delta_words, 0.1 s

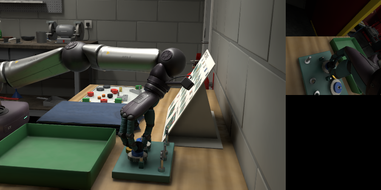R -7 339 852, 0 100 0, -84 0 -54, 18, tips 15 30 124, 24 63 126, 7 64 125, -10 43 56, -22 42 51. Base. Camera 412, 0 24 97, 100 -2 0

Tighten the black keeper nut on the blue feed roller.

R away 2 ccw 13 open 4t500497500i500503500m500503500r500499500l501499500 B500500500
